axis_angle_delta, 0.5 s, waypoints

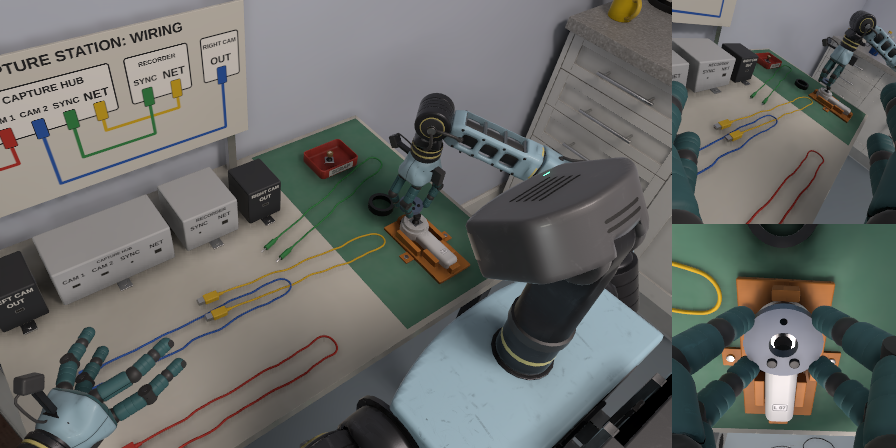R 475 -302 83, 1 -1 -100, 4 -100 1, 33, tips 19 -25 131, 19 24 131, -19 24 131, -19 -25 131. L 372 333 246, 51 -86 -7, -78 -49 39, 112, tips 19 66 131, 19 -66 131, -19 -66 131, -19 66 131. Base. Camera -46 394 897, 50 -47 -73, -61 -79 8

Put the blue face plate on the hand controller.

right position: -2.2 0.0 -0.2; rotation: 0.14 0.64 -0.75 1.6; gripper: 1.8; thumb: 0.0 0.5 -0.1; index: 0.0 -0.8 -0.2; middle: 0.0 -0.7 -0.1; ring: 0.0 0.8 -0.2
left position: 0.0 0.0 0.0; rotation: 0.95 -0.18 0.26 0.3
base: 0.0 0.0 0.0
